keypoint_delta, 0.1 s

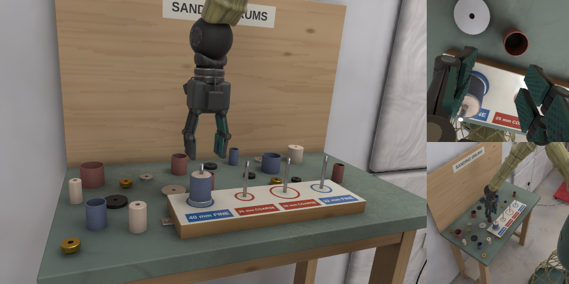R -6 198 652, 0 100 -1, 94 0 33, 55. Camera 1180, 1 27 96, 100 -5 0

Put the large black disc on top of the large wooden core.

R504506553499500501499500501
